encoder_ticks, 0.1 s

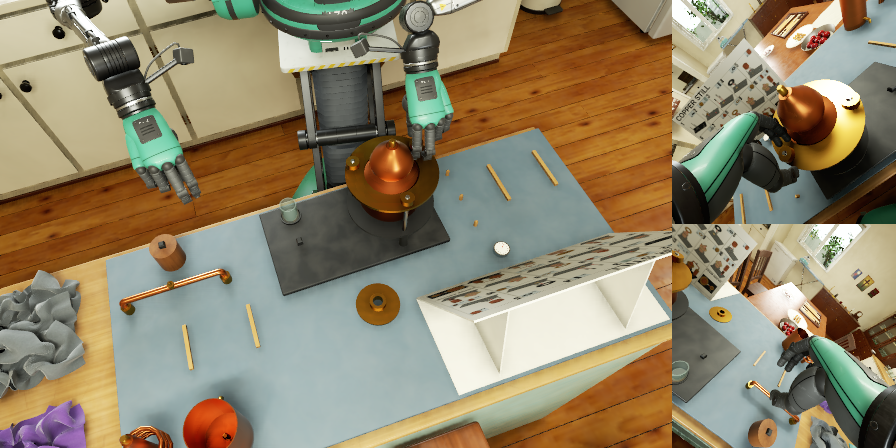R joints 127 86 -111 118 89 -55 13, 477 -298 254, 14 5 -99, 92 37 14, 37, tips 15 21 124, 24 73 125, 6 72 125, -10 40 66, -21 39 59. L joints 125 52 -114 138 66 -78 95, 390 117 189, 0 1 -100, -100 -9 0, 40, tips 16 -19 124, 24 -74 126, 6 -75 125, -10 -40 63, -21 -39 58. Torso joints 313. Base. Camera 999 -45 929, -52 -1 -85, 9 99 -7
3488,3026,787,3395,3055,1419,2191,37,15,21,124,24,73,125,6,72,125,-10,40,66,-21,39,59,3473,2637,748,3623,2797,1166,3127,40,16,-19,124,24,-74,126,6,-75,125,-10,-40,63,-21,-39,58,313,0,0,2048

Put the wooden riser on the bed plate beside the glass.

3488,3026,787,3395,3055,1419,2191,37,15,21,124,23,72,126,7,72,125,-10,40,66,-21,40,59,3473,2637,748,3623,2797,1166,3127,37,15,-20,124,24,-73,126,6,-73,126,-10,-40,66,-21,-39,59,313,0,0,2048
